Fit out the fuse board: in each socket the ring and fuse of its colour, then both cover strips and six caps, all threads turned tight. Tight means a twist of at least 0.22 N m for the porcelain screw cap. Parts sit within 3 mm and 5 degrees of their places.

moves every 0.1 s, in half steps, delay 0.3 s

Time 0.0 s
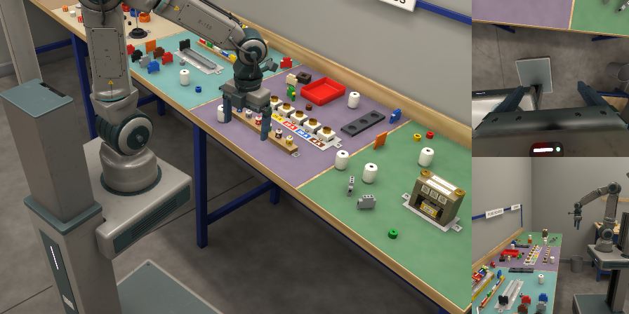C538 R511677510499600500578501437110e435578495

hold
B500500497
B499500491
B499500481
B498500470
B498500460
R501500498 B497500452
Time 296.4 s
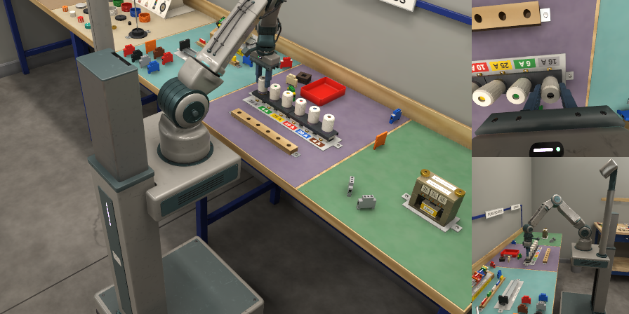C538 R531721647500600500452500588036e522607580

R502500499500620500500
R502500499500620500500
R501500496500620500500
R501500496500622500500
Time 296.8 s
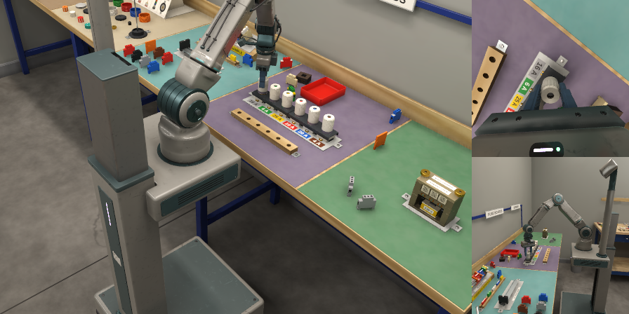C538 R530721647500600500548500588036e514604584

R501502496500622500500
R502502494500620500500
R500502494499620502500e459498521
R500502494499620502500
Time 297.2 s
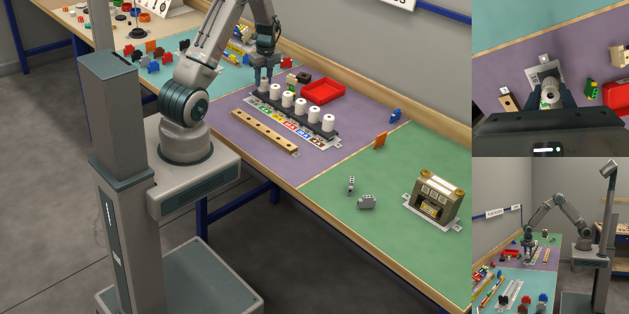C538 R531721648500600500599500516036e506602588

R500502494499620502500
R498502493499620502500
R497502495499622502500
R497502495499620502500
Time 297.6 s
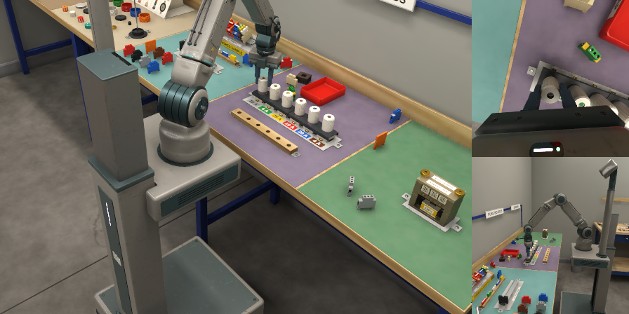C538 R531721647500600500575500434036e497602592

R497502495499620502500
R497502495499620502500
R497502497501620502500
R497502497501620502500
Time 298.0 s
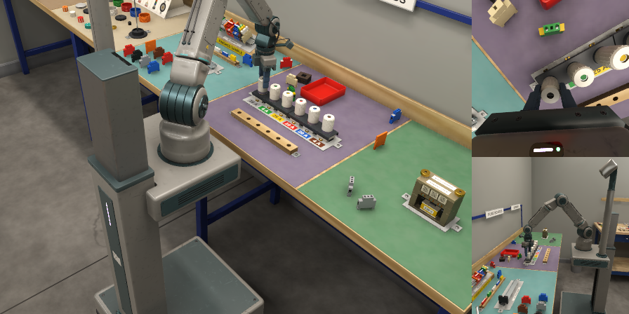C538 R531721647501600500495500400036e490603597

R496502499502620501500
R496502499502622501500
R498502499502620501500
R498502499502620501500
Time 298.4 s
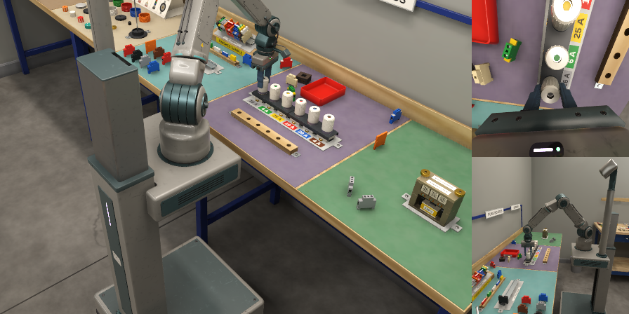C538 R531721647500600499426500433036e482606601

R498502499500620500500
R500502500500620500500
R501502498500612500500
R501502498500572500500
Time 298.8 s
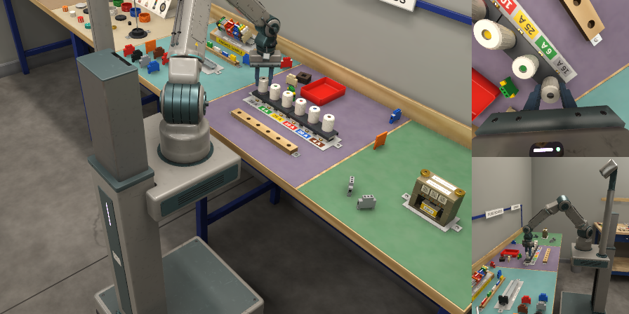C538 R531721647500600500404500527036e474610606

hold
R502502499500504500500
hold
R502502499500492500511
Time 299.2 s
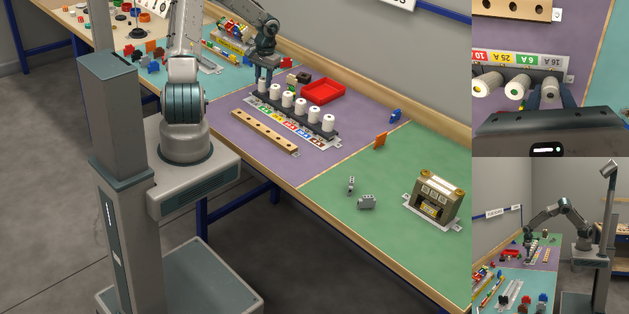C538 R530721647500600500424500565036e470613609

R502502499500450500500
R501502498500404500500e523484486
R500500500500384500500
R500500500500380500500
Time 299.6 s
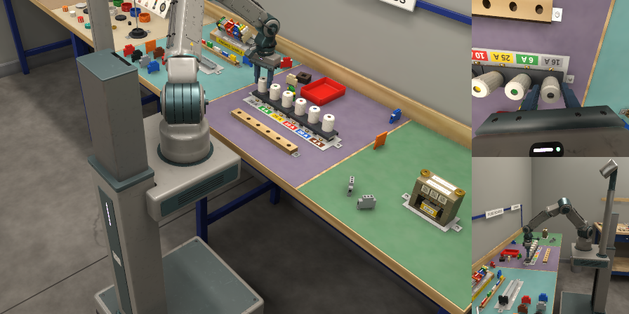C538 R531721647500600500415500553047e471612608

R499498502500380500500
R500498500500380500500
R500498500500380500500
R500500500500380500500
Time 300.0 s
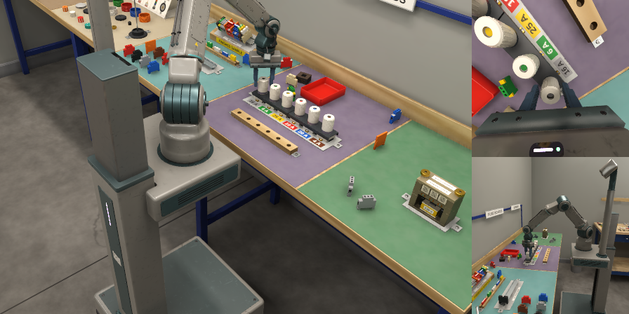C538 R531721647500600500409500458047e478608604

R500500500500378500500
R500500500500378500500
R500498500500380500500
R500500500500380500500
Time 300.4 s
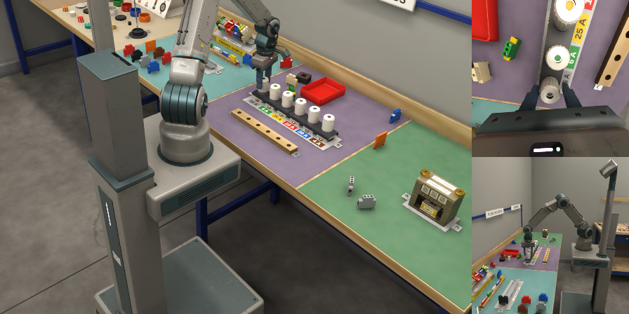C538 R531721647500600500477500403047e486604599

R500500500500380500500
R500500500500380500500
R500498500500380500500
R500500500500380500500
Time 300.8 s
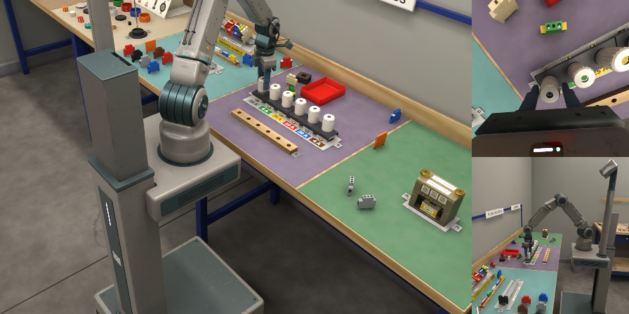C538 R531722647500600500552500415047e495603594

R500500500501380498500
R500500500501380498500
R500500500500380500500
R501500498500380500500
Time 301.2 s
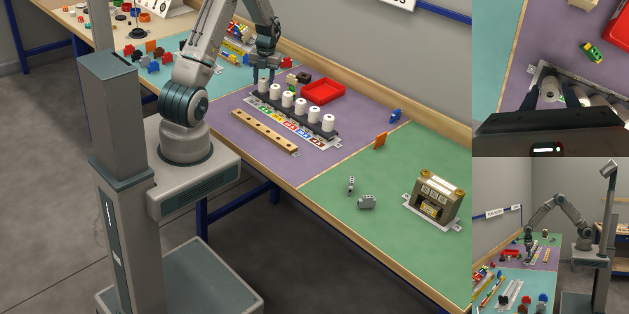C538 R531721647500600500600500499047e502602590

R501500498500380500500
R498498499501380498500e530506483
R500500500501380498500
R500500500500380500500
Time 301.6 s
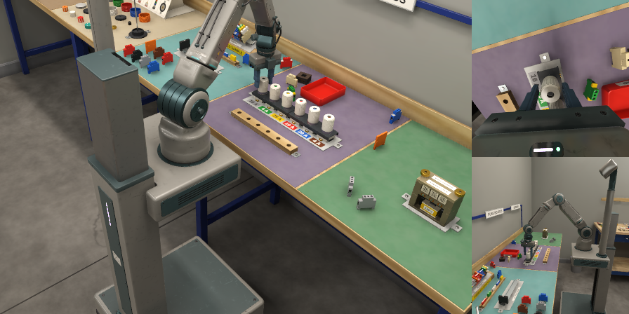C538 R531721647500600500564500577047e511603585

R500500500500380500500
R500500500501380498500
R498500499501380498500
R500500500500380500500
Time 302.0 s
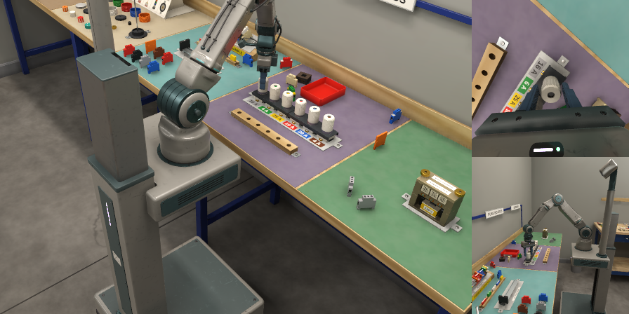C538 R531721647500600500491500600047e518606581

R502500499500380500500
R500500500500388500500
R498500499500430500500
R500500500
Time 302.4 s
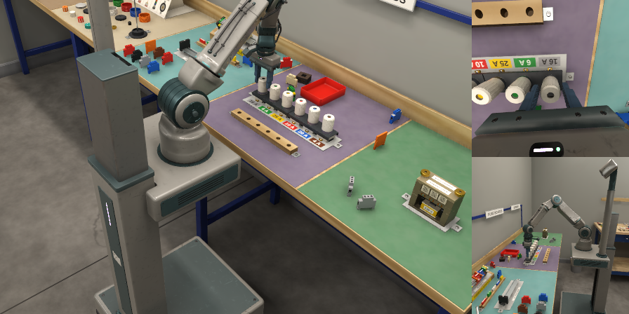C538 R531721647500600500411500546047e527610577

R500500500502496501500
hold
hold
R500500500498550499484
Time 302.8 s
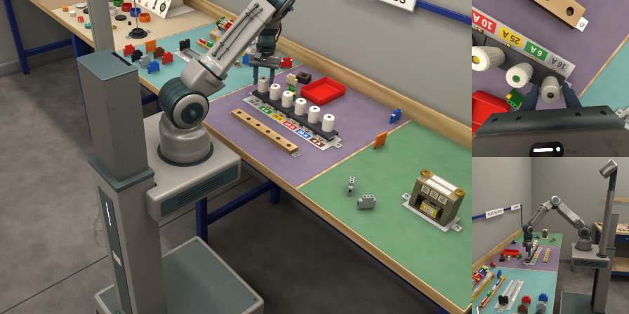C538 R531721647500600500403500526047e530611576

R500500500498598501500
R500500500500616500500
R500500500500618500500
R500500500500618500492
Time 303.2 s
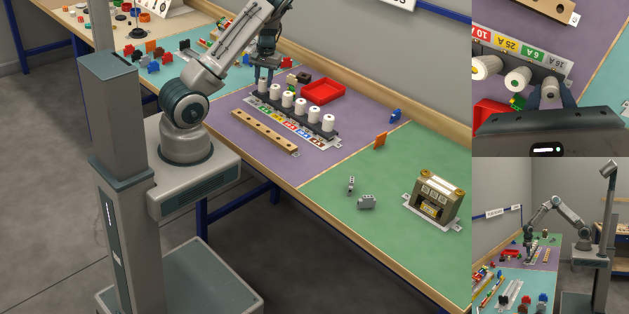C538 R531722647500600500418500557036e527610577

R501500498499618502500
R501500498499618502500
R501500498499618502500
R501500498500618500500
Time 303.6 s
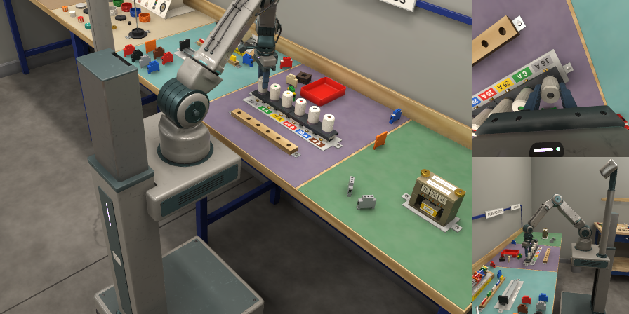C538 R531722647500600500503500600036e518606582

R501500496500618500500
R501502496499618502500e458492523
R501502496499618502500
R501502496499618502500
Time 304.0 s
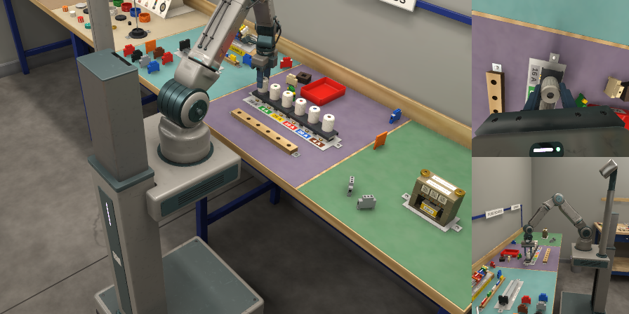C538 R531722647500600500579500562036e510604586

R499502496499618502500
R499502496499618502500
R499502496499618502500
R499502496499618502500
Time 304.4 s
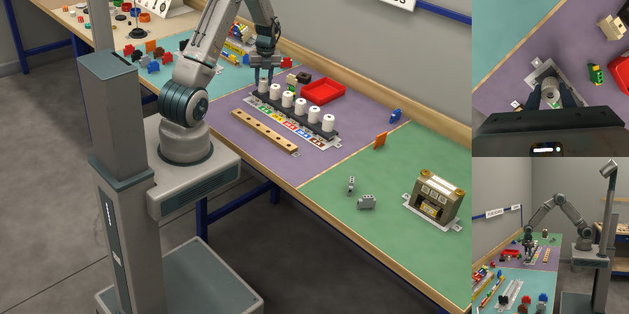C538 R531722647501600500599499490036e502602590

R499502496499616502500
R497502495501616502500
R497502495501618502500
R497502495501618502500
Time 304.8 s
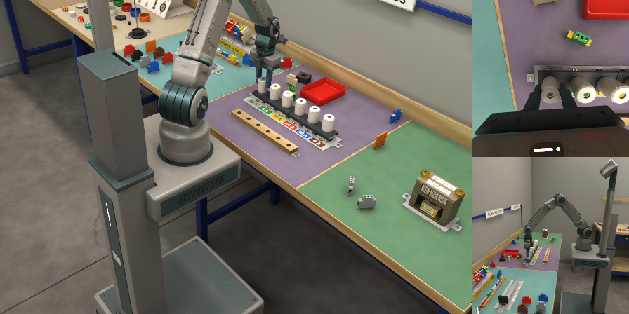C538 R531722647501600500547499412036e494603595

R497502497501618502500
R499502498502618501500
R499502498502618501500
R499502498502616501500
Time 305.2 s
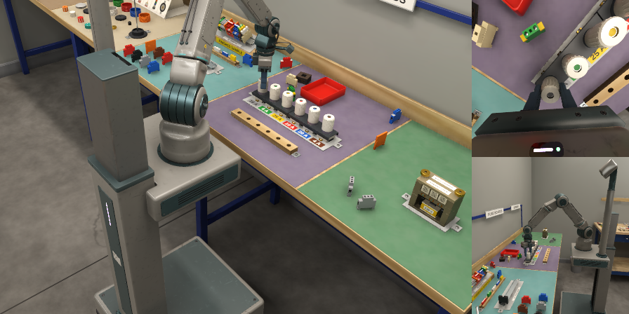C538 R531722647500600499472500404036e487605599

R498502499502614501500
R499502498500594500500
R501502498500572500500
R501502498500552500500
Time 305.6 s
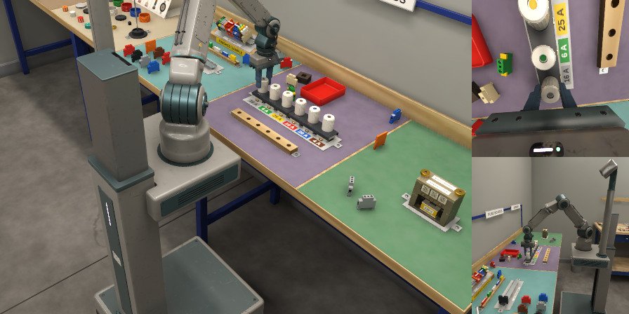C538 R531722647500600500406500467036e479607603

R501502498500536500500
R501502498500518500500
R501502498500506500500
hold
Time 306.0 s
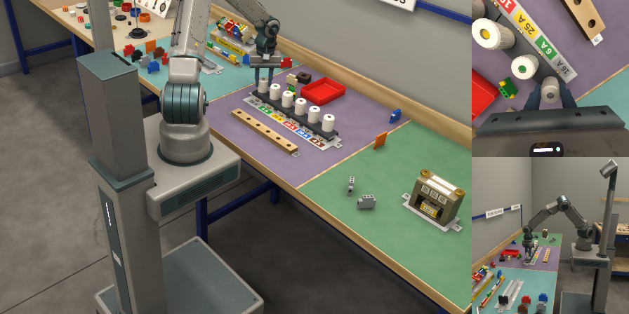C538 R531722647500600500400500501036e476609606

hold
R501502498500522500500
R501502498500542500500
R501502498500546500500
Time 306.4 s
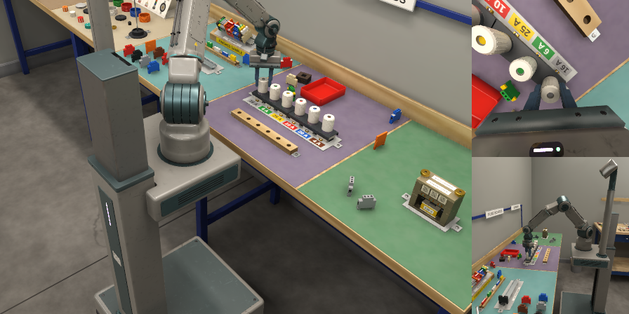C538 R531722647500600500400500502036e475609606

R501502498500542500500
R501502498500536500500
R501502498500526500500
R501502498500516500500
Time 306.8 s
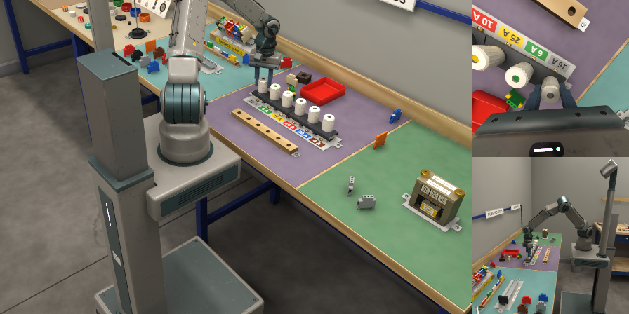C538 R531722647500600500405500533036e473611607

hold
R502502501501506498500
hold
hold
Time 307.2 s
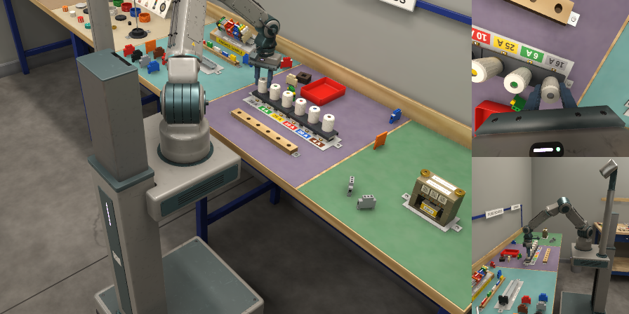C538 R531722647500600500409500543036e472612608

R502502499500504500514
hold
hold
hold
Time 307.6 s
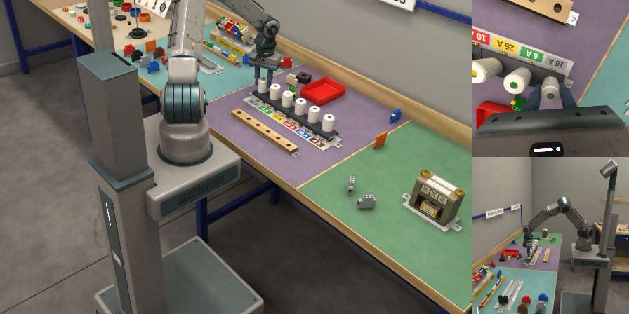C538 R531722647500600500410500543045e472612608

R498496501500498500500
R500474500500492500500
R503452497500480500500
R519448476500450500500
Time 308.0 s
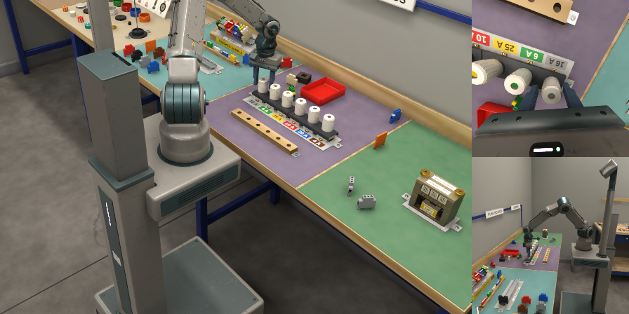C538 R531721647500600500410500543050e472612608

R538460453500420500500
R550488441500406500500
R546516447498402499500
R528534468498400499500e547498488
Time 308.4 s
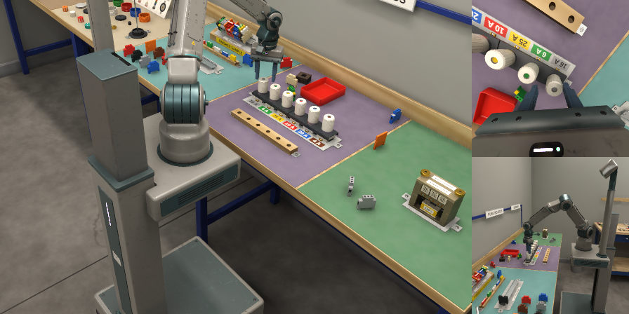C538 R536712640500600500400500501050e476604601

R509540490500408500500
R501536498500442500500
R500526500
R500514500
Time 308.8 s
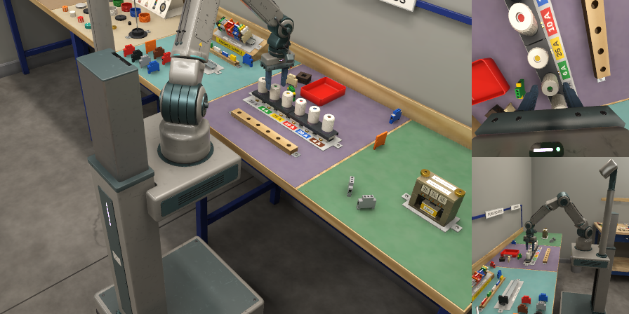C538 R541719635500600500421500438050e486603597

R498504499500500500500
R500500500
hold
R500500500500500500481
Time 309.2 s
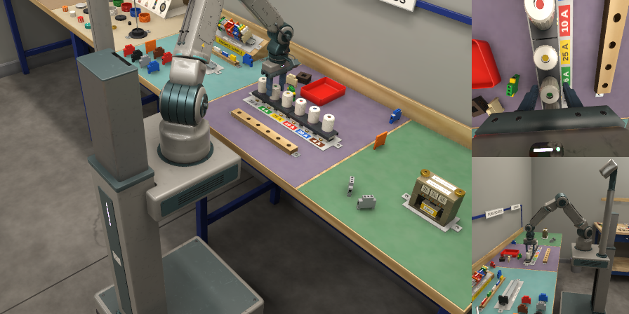C538 R541722634500600500424500435050e488604598

R500500500
R502500501500504500500
R500500500500522500500
R500500500500542500500
